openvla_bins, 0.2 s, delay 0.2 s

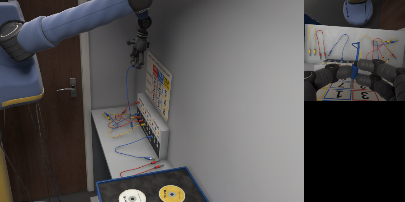R -89 -196 1785, -19 90 40, -32 -45 84, 6, tips 0 -15 159, 15 14 160, -15 13 161. Base. Camera 1144, 6 -89 -45

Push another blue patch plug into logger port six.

128 128 128 128 128 128 0 128 128 128 128 128 128 128 128 128 128 128 128
